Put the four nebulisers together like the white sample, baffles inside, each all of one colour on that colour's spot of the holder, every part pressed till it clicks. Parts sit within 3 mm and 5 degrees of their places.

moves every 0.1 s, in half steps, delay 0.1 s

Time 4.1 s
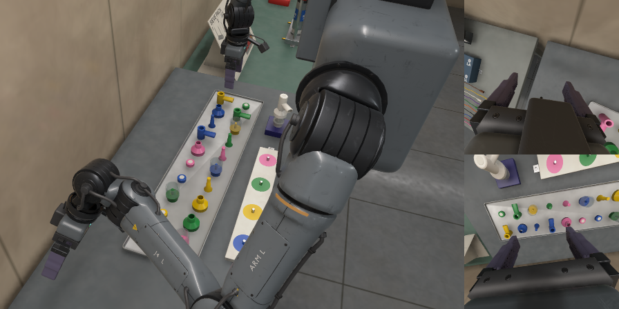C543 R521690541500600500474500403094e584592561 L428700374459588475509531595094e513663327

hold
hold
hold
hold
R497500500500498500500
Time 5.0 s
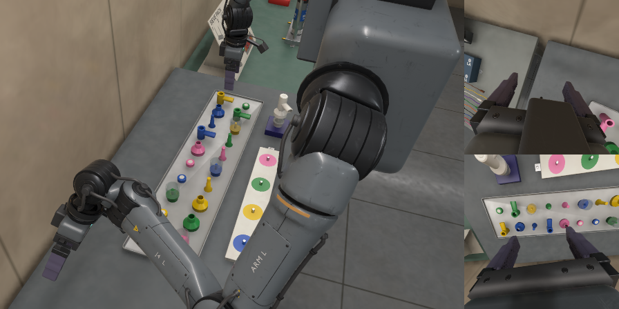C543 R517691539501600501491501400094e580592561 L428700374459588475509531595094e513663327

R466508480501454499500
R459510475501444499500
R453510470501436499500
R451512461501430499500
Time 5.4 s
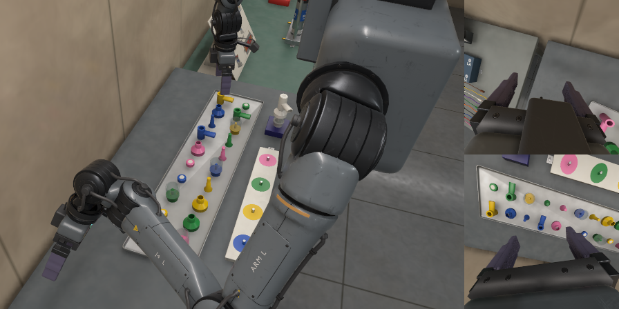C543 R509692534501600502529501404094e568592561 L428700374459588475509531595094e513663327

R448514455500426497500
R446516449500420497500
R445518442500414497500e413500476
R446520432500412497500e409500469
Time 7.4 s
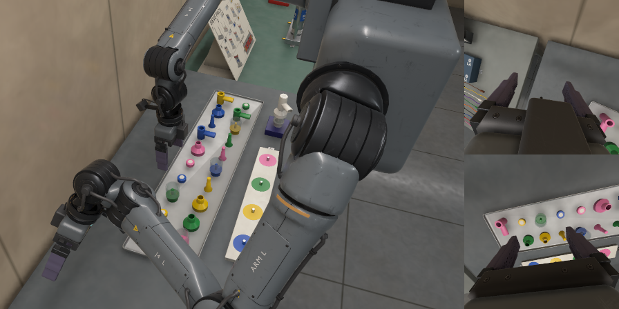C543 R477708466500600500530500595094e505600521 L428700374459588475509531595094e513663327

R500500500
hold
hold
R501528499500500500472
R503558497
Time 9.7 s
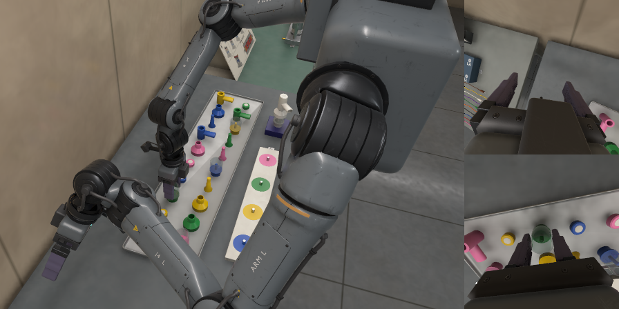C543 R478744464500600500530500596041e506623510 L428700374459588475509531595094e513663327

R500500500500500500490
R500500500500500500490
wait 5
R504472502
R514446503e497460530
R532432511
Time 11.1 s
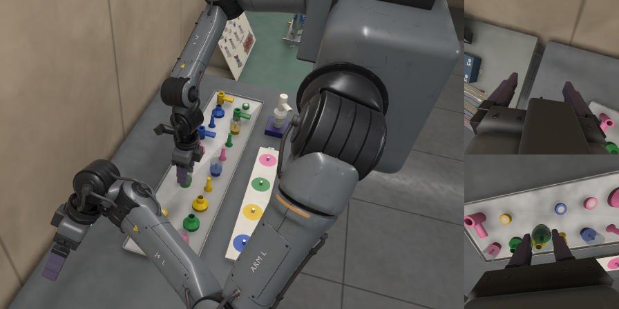C543 R492728468499600500529500596041e511613526 L428700374459588475509531595094e513663327

R596500526500498497500e535500541
R598506524e546514545
R598510524500498500500e560528548
R598512524e571534551
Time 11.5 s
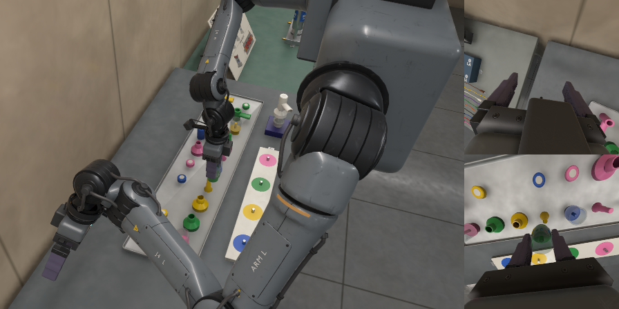C543 R513728474500600500528500596041e522616536 L428700374459588475509531595094e513663327

R595512524500498500500e576532547
R595514524e584530545
R592514524e587524542
R580516522e580518535
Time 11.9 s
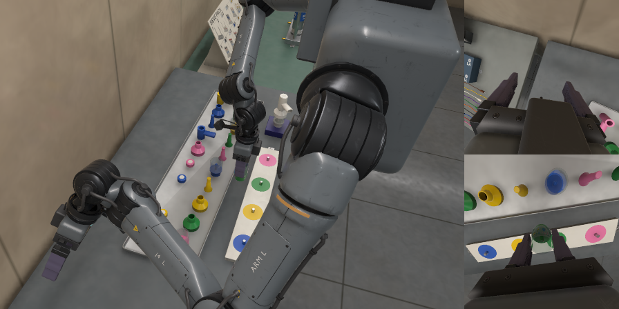C543 R537731480500600500527500596041e540622546 L428700374459588475509531595094e513663327

R563518516500498500500e572516526
R539516510e552512515
R522514507
R508508503
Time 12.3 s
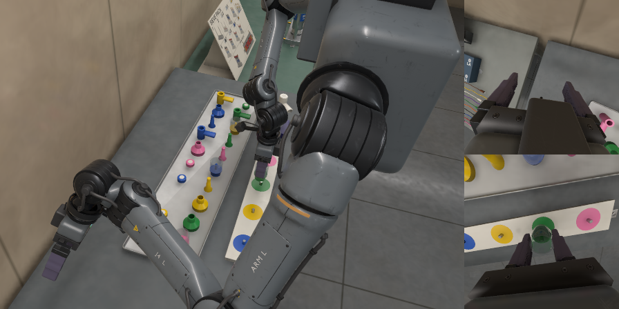C543 R547734482500600501526499597041e551625549 L428700374459588475509531595094e513663327

hold
hold
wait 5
R500508500
R499516499
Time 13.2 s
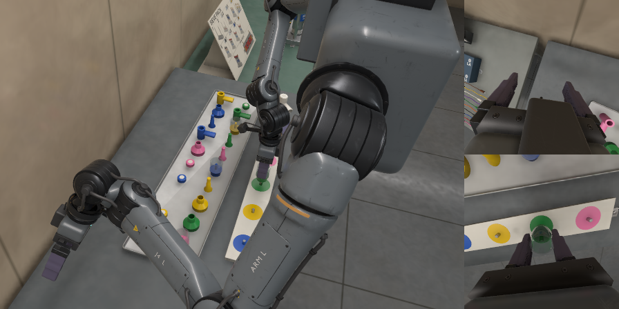C543 R547735482500600500526500597041e551625549 L428700374459588475509531595094e513663327

R500518497
R501518499
R501518501
R500518500
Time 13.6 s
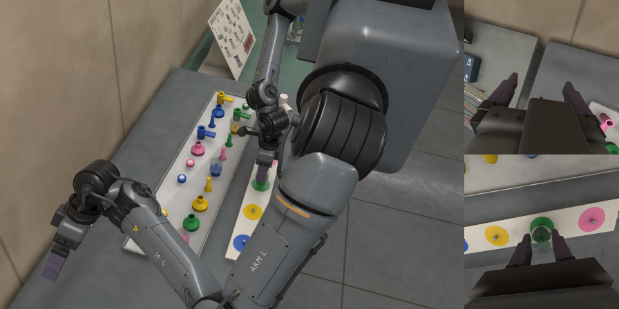C543 R548739482500600501526499597041e551627548 L428700374459588475509531595094e513663327

R499518499
R500516500
R500514500
R497514500e507510496
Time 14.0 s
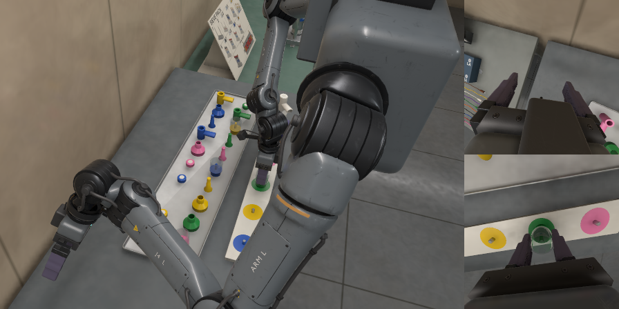C543 R548742482500600500526500597041e551628547 L428700374459588475509531595094e513663327

hold
hold
hold
R500508500500500500525
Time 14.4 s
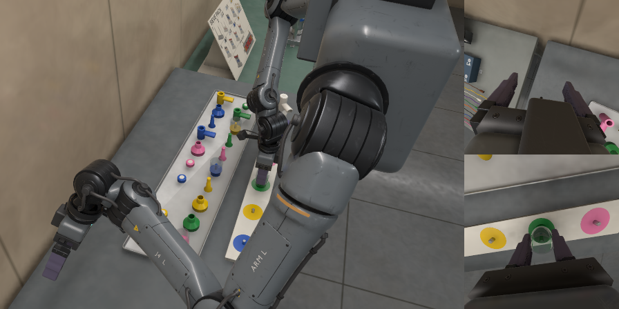C543 R548742482500600500526500597041e552629547 L428700374459588475509531595094e513663327

R500502500
hold
hold
hold
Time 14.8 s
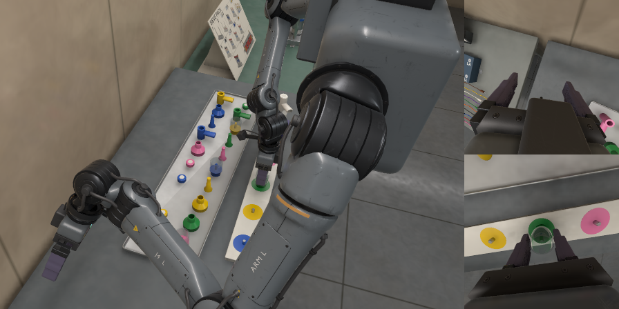C543 R548742482500600500526500597060e552629548 L428700374459588475509531595094e513663327

hold
hold
hold
R476486509
R450474516500502500500
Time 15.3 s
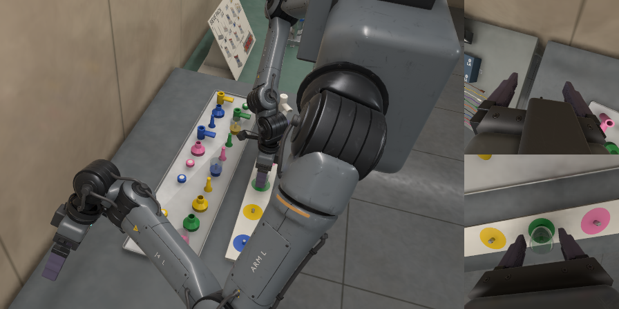C543 R544740483500600500526500597066e552628548 L428700374459588475509531595094e513663327

R425474525
R411482530500502500500
R402486532500504500500
R404488531500504500500e462478494
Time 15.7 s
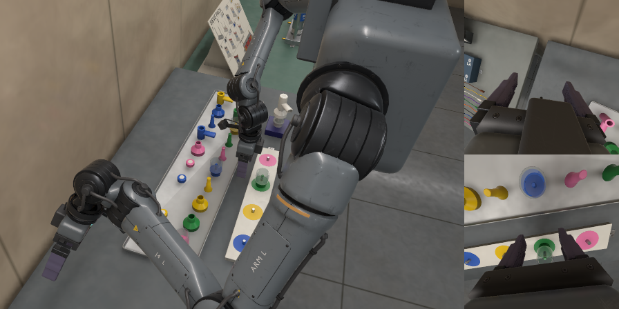C543 R527736489500600500528500596066e547623548 L428700374459588475509531595094e513663327

R417492527
R432496521500502500500
R455500514
R473504509
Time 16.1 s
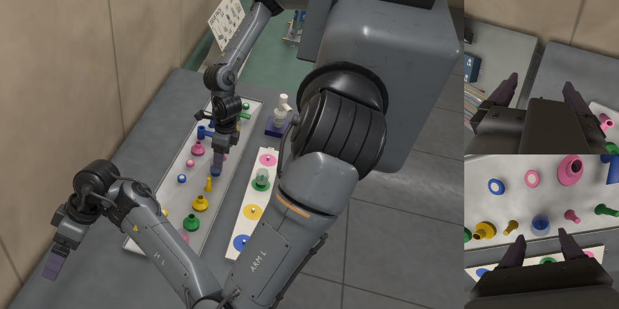C543 R512735494500600500529500596066e541620547 L428700374459588475509531595094e513663327

R488504505
hold
R501500499
hold
hold
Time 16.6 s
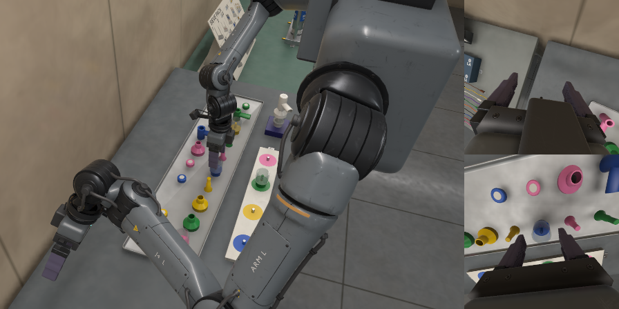C543 R511736494500600500529500596066e540620547 L428700374459588475509531595094e513663327

R500500500
R500514500500500500460
R500540500500500500460
R501546499500500500460
R501530499
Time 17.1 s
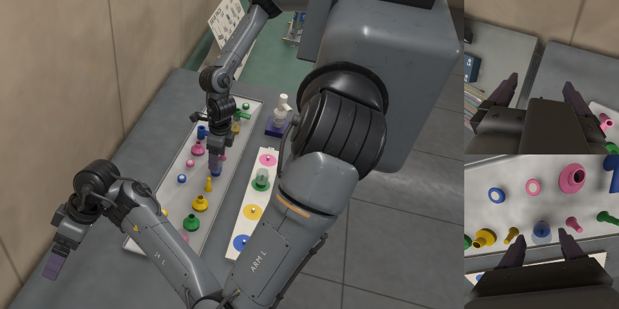C543 R511741494500600500529500596066e539624544 L428700374459588475509531595094e513663327

R499512501
R500504503500500500460
R500502500500500500460
hold
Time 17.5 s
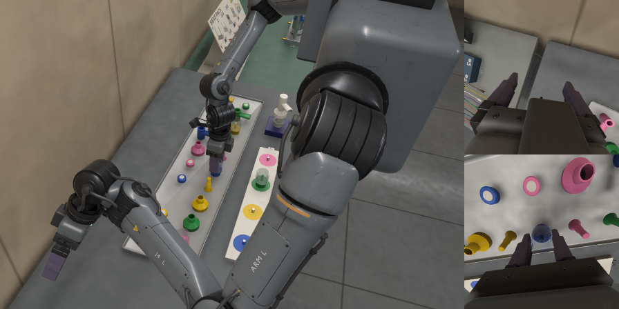C543 R511744494500600500529500596041e539625544 L428700374459588475509531595094e513663327

hold
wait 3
R502474496
R505446487
R510434466
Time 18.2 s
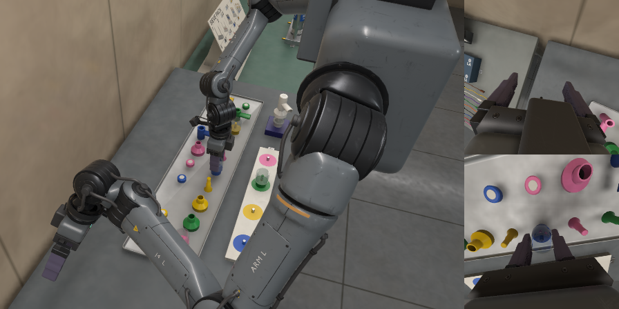C543 R511738493500600500529500596041e540622546 L428700374459588475509531595094e513663327

R517436441e475484493
R524454419
R527476411500498500500
R530494405
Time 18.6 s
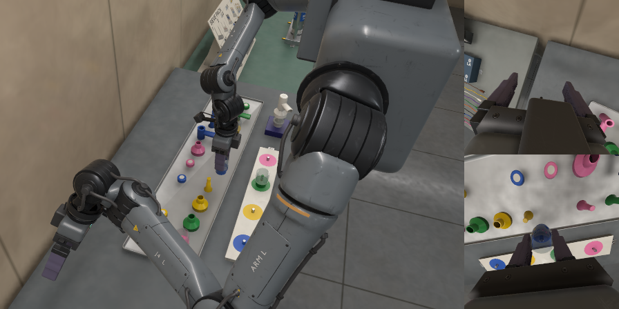C543 R517728475499600500529500596041e533623541 L428700374459588475509531595094e513662327

R530504402501498499500
R529510404501498499500
R529514404500498500500
R531514404e460544415
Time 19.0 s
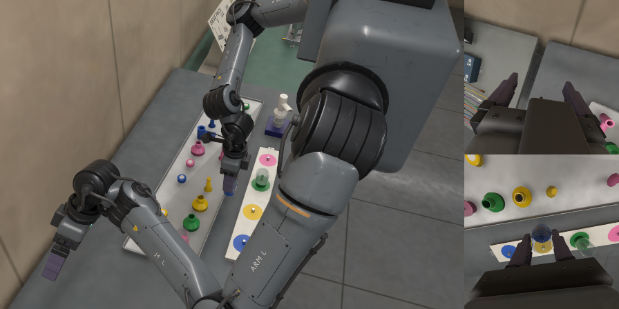C543 R523730453500600500527500596041e523633525 L428700374459588475509531595094e513662327

R530514405500498500500e464542411
R528514406e473542408
R528516406500498500500
R526514419
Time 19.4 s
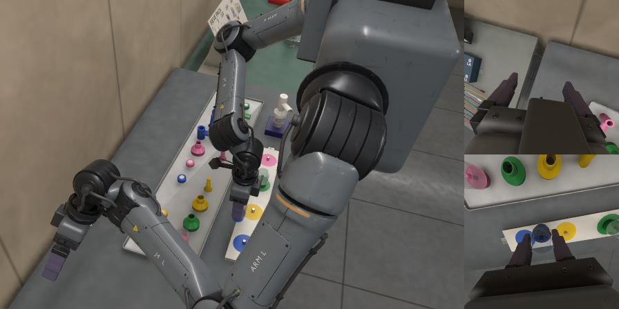C543 R529733435500600501526499597041e516643505 L428700374459588475509531595094e513663327

R520514436e488516430
R513512458e483500448
R505508476e484494468
R503504489
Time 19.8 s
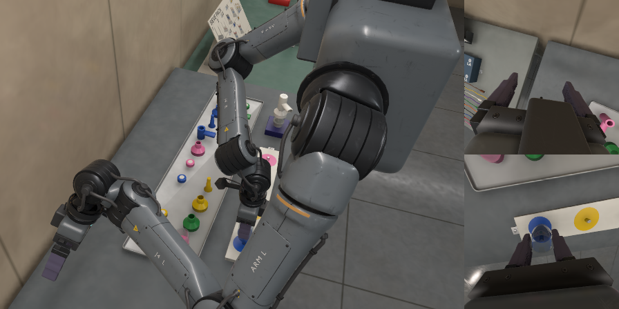C543 R532736424500600501526500597041e513644492 L428700374459588475509531595094e513663327

hold
hold
hold
R499506501
R499514501
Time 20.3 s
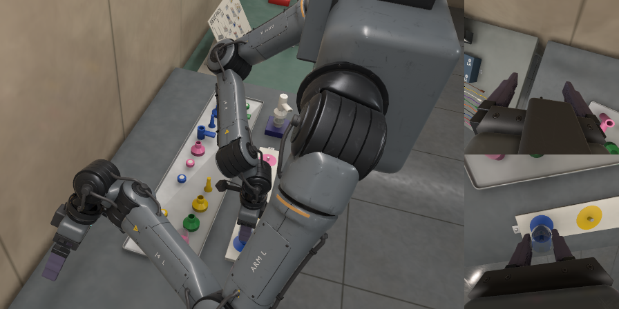C543 R532736424500600500526500597041e513645492 L428700374459588475509531595094e513663327

R500516500
R500516500
R500516500
R500516500
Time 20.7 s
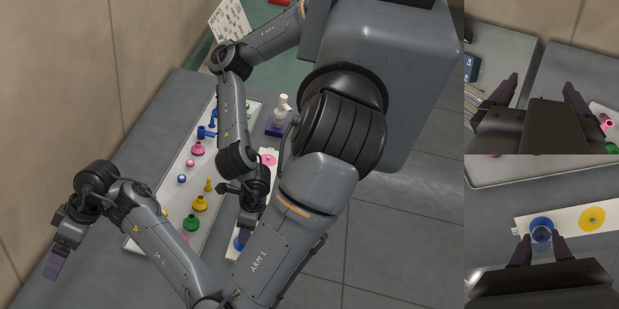C543 R532739424500600501526499597041e515646492 L428700374459588475509531595094e513663327

R500514500
R500512500
R500514500
R500516500
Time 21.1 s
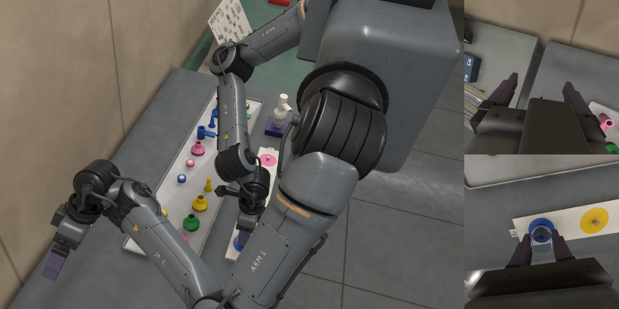C543 R532741424500600501526499597041e515646492 L428700374459588475509531595094e513663327

R500516500
hold
hold
R500508500500500500525
R500502500
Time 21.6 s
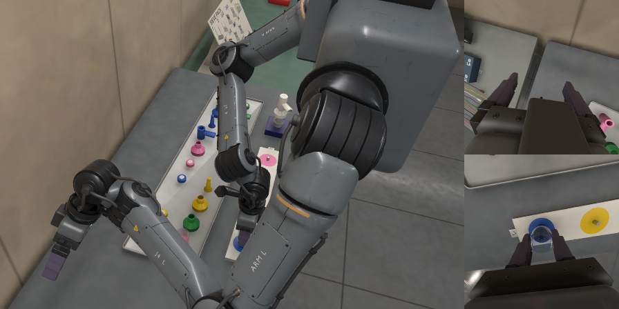C543 R532741424500600500526500597041e515646492 L428700374459588475509531595094e513663327

R500500500
hold
hold
hold
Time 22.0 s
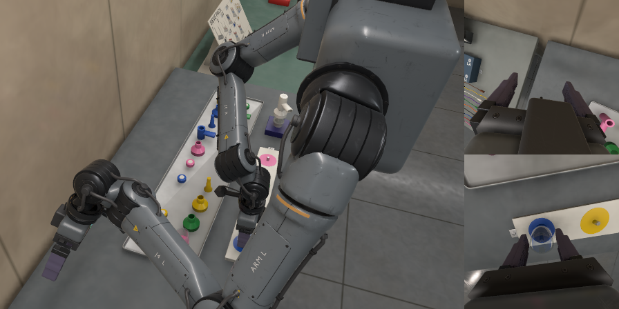C543 R532741424500600500526500597066e515646492 L428700374459588475509531595094e513663327

R500500500
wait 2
R494470500
R486440499e476472500
R458430498500502500500e449440492
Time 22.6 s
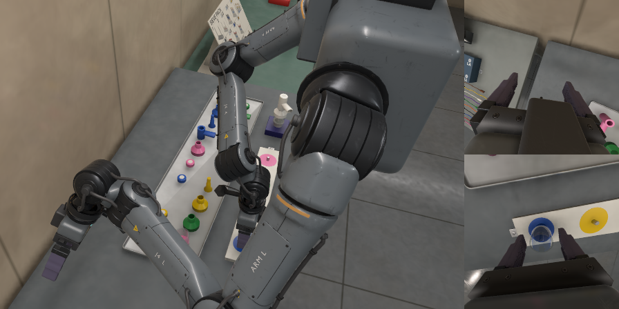C543 R531737424500600500526500597066e513643492 L428700374459588475509531595094e513663327

R428440495e436416483
R404468493500502500500e451428488
R396500492
R394522494500502500500
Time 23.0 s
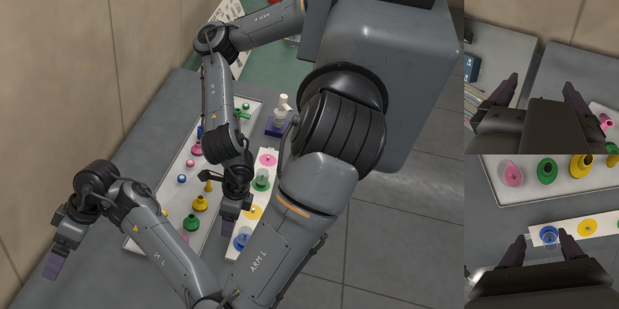C543 R514727423500600500527500596066e503630490 L428700374459588475509531595094e513663327

R395530495500504500500
R408528494e501506483
R428524495
R455520498
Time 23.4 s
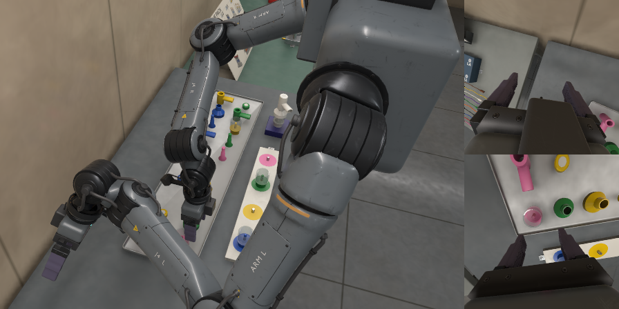C543 R492734422500600500529500596066e502630486 L428700374459588475509531595094e513663327

R473514497
R489508499
R497502500500502500500
hold
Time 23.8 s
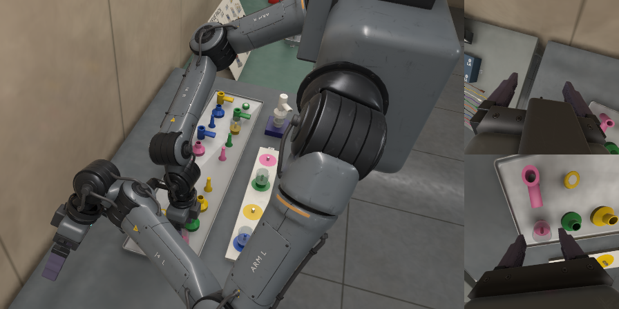C543 R488736422500600500529500596066e502630484 L428700374459588475509531595094e513663327

R500500500
R500504500500500500460
R501526501500500500460
R501548501500500500460
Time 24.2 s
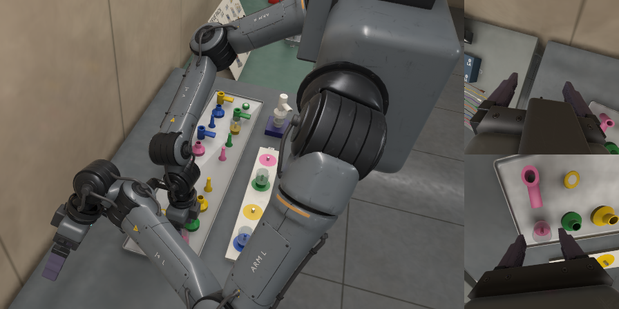C543 R488737422500600500530500595066e503632484 L428700374459588475509531595094e513663327

R501540499
R500520497
R499508501500500500460
R500504503500500500490
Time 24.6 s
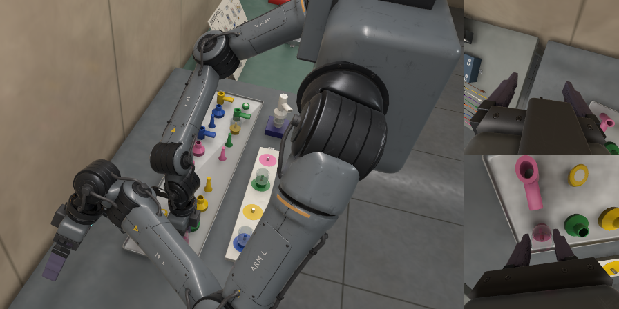C543 R488743421500600500530500595041e504634482 L428700374459588475509531595094e513663327

R500504503501500501490
R500504503501500501490
hold
hold
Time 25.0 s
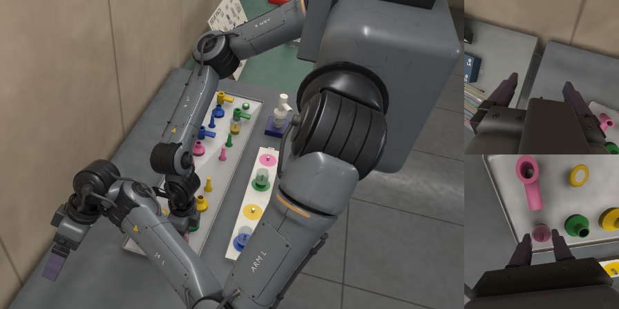C543 R488743421500600500530500596041e504634482 L428700374459588475509531595094e513663327

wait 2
R503474506
R508442515
R523426534
R540426556
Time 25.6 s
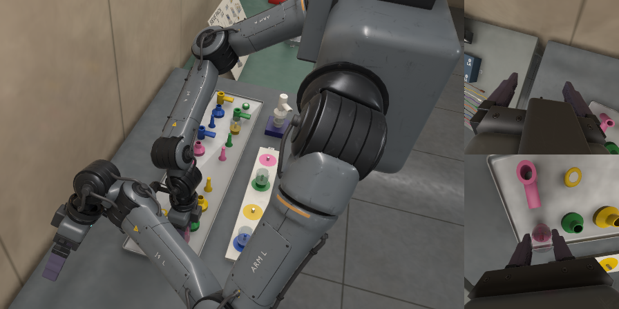C543 R490735424499600500530500595041e503630489 L428700374459588475509531595094e513663327

R553442570499498499500
R561462582
R567478588e526480590
R568490590e533482586
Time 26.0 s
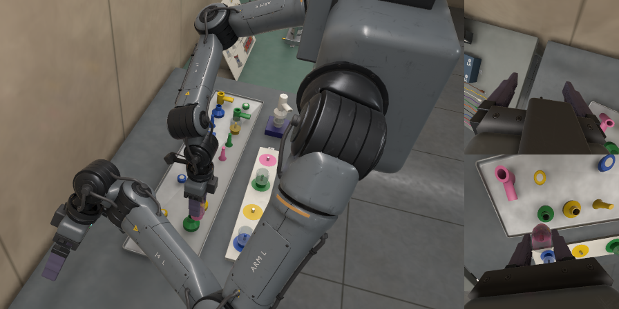C543 R502724440499600499529501596041e506624510 L428700374459588475509531595094e513663327

R567496591501498499500
R567498591
R568498590
R567498588
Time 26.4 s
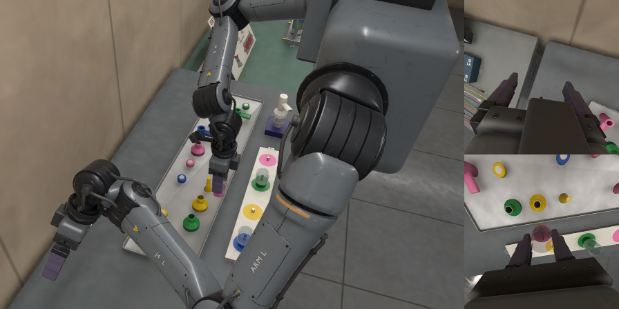C543 R516723459500600500528500596041e518621529 L428700374459588475509531595094e513663327

R567498588
R568498590500498500500e590470583
R567498588e605468580
R565498589e635474577
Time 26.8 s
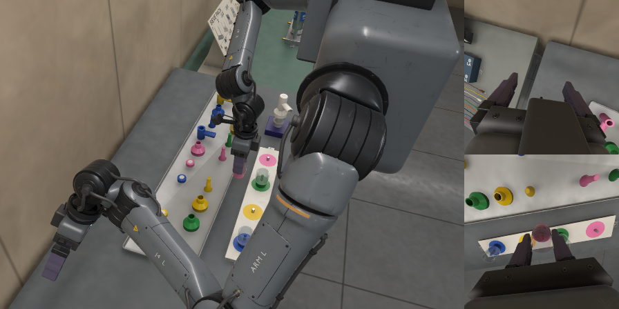C543 R533722481500600500527500596041e538616548 L428700374459588475509531595094e513663327

R567502588e650472566
R567508588e656468550
R565518587500498500500
R561530582
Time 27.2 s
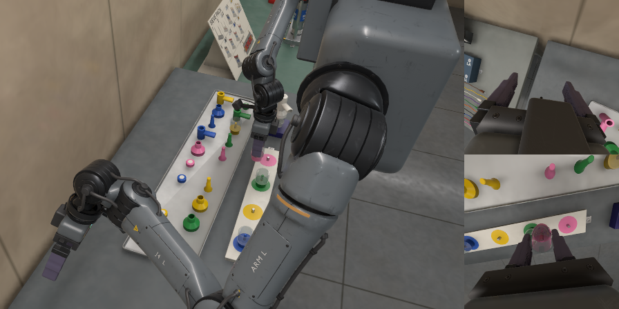C543 R546723498500600500527500596041e571609559 L428700374459588475509531595094e513663327

R545542564e575484505
R531548542e536504497
R516540521
R504528507
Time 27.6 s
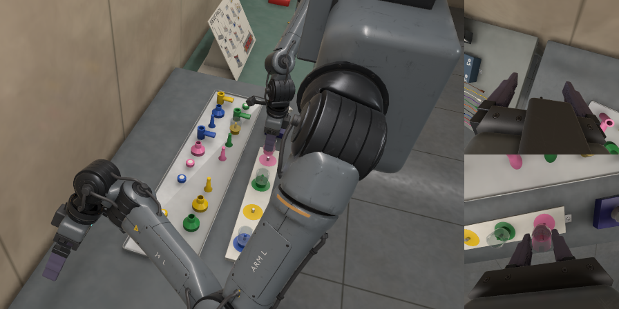C543 R555733511500600500527500596041e580608559 L428700374459588475509531595094e513662327

R501514501
hold
hold
R500500500
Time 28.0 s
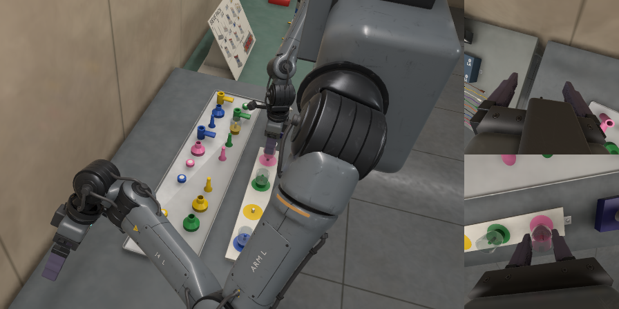C543 R556735511500600500526500596041e580609559 L428700374459588475509531595094e513662327

hold
R500506500
R500514500
R499516499
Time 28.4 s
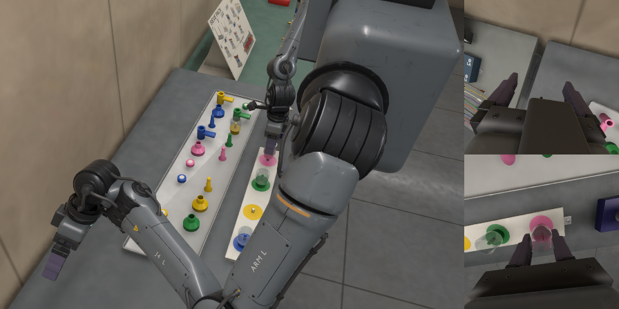C543 R556737511500600500527500596041e579610559 L428700374459588475509531595094e513662327

R499516499
R500516500
R500516500
R500514500
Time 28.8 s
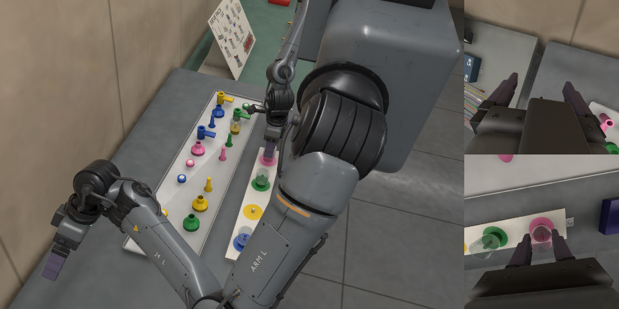C543 R555741511500600500526500596041e577612558 L428700374459588475509531595094e513662327

R500514500
R500514500
R500516500
R500516500
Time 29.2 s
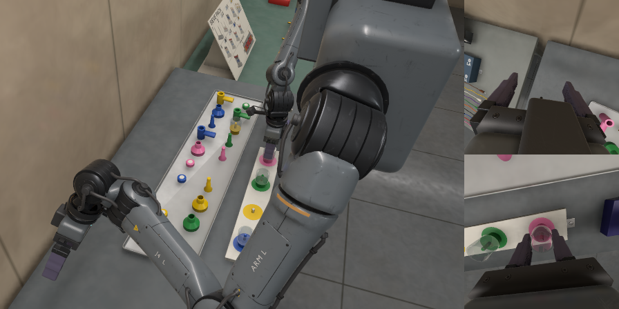C543 R555741511500600500526500596041e576613558 L428700374459588475509531595094e513662327

hold
hold
R500508500500498500525
R500502500
R500500500500500500500
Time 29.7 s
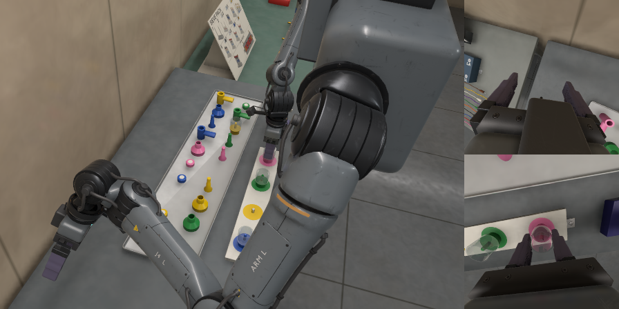C543 R555741511500600500526500597041e576613558 L428700374459588475509531595094e513663327

hold
hold
hold
hold
